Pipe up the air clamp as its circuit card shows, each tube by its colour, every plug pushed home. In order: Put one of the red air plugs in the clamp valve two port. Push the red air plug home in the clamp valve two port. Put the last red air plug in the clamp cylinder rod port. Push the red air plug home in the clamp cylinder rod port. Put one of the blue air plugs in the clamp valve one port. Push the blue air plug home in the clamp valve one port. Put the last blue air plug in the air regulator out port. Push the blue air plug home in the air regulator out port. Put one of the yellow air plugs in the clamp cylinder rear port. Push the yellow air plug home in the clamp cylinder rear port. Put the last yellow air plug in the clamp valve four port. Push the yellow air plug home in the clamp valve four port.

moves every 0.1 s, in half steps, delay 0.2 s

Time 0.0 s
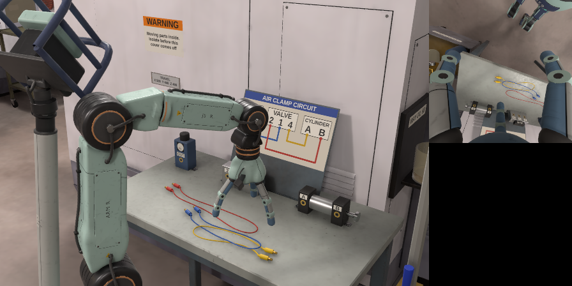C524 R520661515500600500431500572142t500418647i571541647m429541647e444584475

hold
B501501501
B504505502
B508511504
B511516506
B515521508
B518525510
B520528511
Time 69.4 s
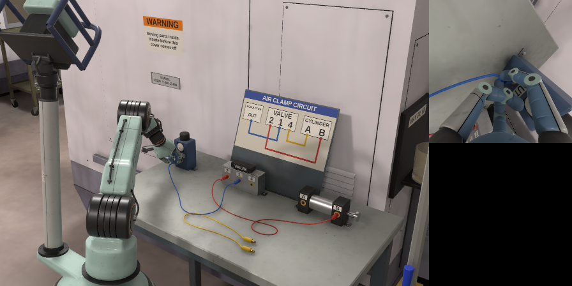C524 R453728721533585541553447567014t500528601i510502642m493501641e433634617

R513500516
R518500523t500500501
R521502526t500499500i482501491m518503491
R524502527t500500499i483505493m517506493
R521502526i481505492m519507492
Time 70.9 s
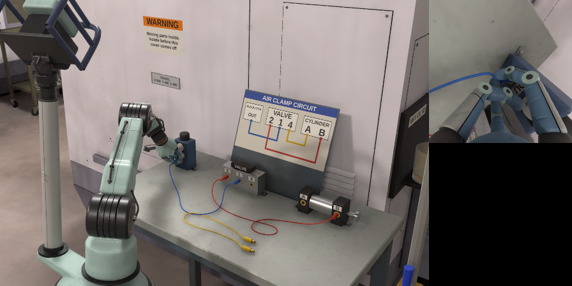C524 R454728722533585541552447567015t500528602i510496639m493495638e434636618

Ri479499488
Ri479498487m520499487
Rt500500501
hold
R502500506
R507500512
R514500518
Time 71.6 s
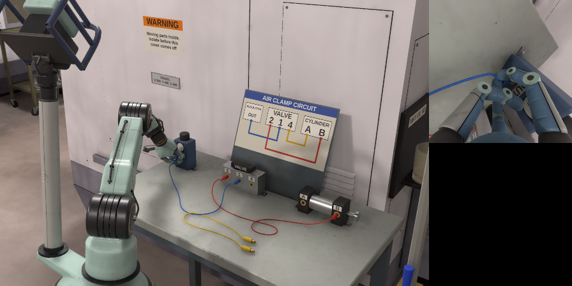C524 R454728722533585541553447567015t500528602i509496640m493496638e434636618

R520498524
R522498528t500500499m520504490
R522498528i480505491
R521498526i480507491m521508491
R520498524
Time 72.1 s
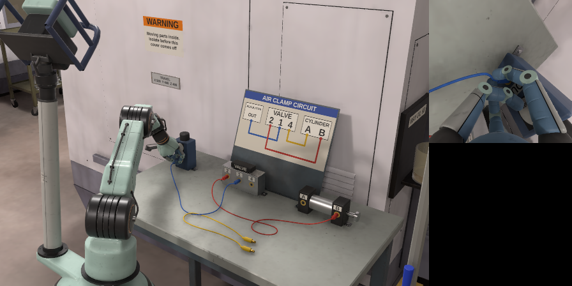C524 R457728726533585541553448567024t500528601i509486635m492486633e435640620

R518502523t500500501i480510492
hold
R514500520
R513498521
R514496520
R516494519
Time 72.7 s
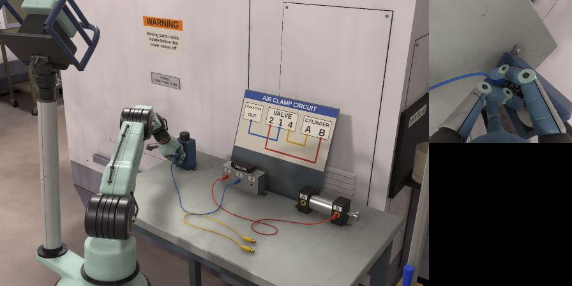C524 R457728726533585541552448567028t500528602i509483633m492483631e435642621

R517496517
R519498516
R517500517
R514502518
R506500509
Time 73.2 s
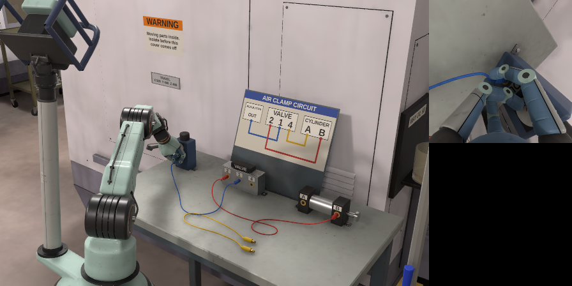C524 R458727726533585541552448567029t500528602i509483633m492482631e435641621

R496500495
R490502487
R486502482
R488500485
R493498492t500500499i478498486m521499486
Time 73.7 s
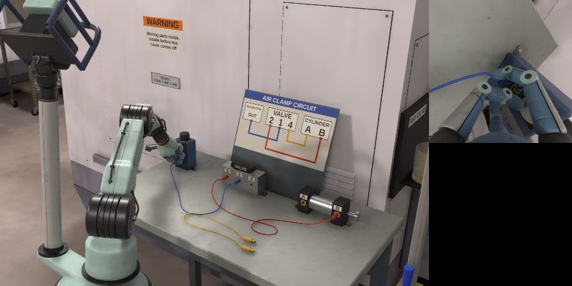C524 R456728724533585541552447567018t500528602i509493638m493492636e434636619

R494498496i478495484m521496484
hold
hold
R501498504
R506498510
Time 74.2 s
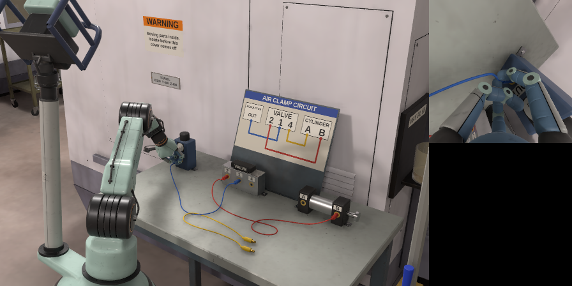C524 R455728723533585541553447567014t500528601i509497640m493496638e434636619

R510498513
R510498515t500500501
R510498513i479500487m521501487
R506498509i480502489m521504489
R500498500i480504489
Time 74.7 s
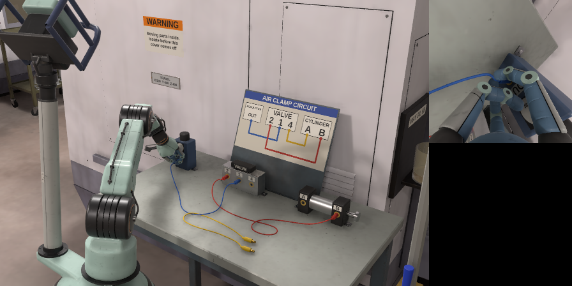C524 R456728725533585541552447567020t500528602i509490637m492490635e435639620

R495500493t500500499
R493500492
R493500492
hold
R497498497
